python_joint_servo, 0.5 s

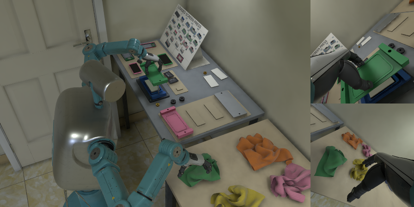R joints 140 84 -92 123 87 -86 39, 474 -370 194, 0 0 -100, 100 0 0, 96, tips 15 -12 123, 21 106 124, 4 106 125. L joints 117 90 -79 124 76 -80 45, 483 413 142, 2 -2 -100, -98 -18 -2, 60, tips 15 -9 124, 21 -83 126, 4 -86 125. Torso joints 157. Base. Camera 163 -1114 1318, 15 72 -68, 97 -23 -2
right.servo_j([2.438, 1.466, -1.607, 2.141, 1.516, -1.494, 0.677])
right.gripper.move(0.096)
right.move_thumb(0.015, -0.012, 0.123)
right.move_index(0.021, 0.106, 0.124)
right.move_middle(0.004, 0.106, 0.125)
left.servo_j([2.039, 1.575, -1.380, 2.162, 1.335, -1.398, 0.780])
left.gripper.move(0.060)
left.move_thumb(0.015, -0.009, 0.124)
left.move_index(0.021, -0.083, 0.126)
left.move_middle(0.004, -0.086, 0.125)
torso.move(0.157)
base.move(0.000, 0.000, 0.000)

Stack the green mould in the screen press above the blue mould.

left.servo_j([2.024, 1.621, -1.387, 2.175, 1.342, -1.374, 0.751])
left.gripper.move(0.045)
left.move_thumb(0.016, -0.023, 0.123)
left.move_index(0.021, -0.074, 0.125)
left.move_middle(0.004, -0.081, 0.124)
